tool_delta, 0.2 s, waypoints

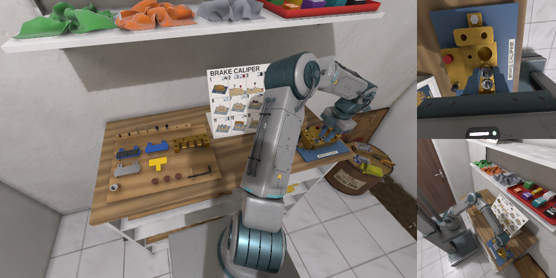R 497 548 497, 0 100 0, 26 0 -96, 24. Base. Head -15 49. Camera 611, 0 75 66, 100 0 0

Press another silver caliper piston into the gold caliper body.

R500500504500501500477 B500500500 E501500
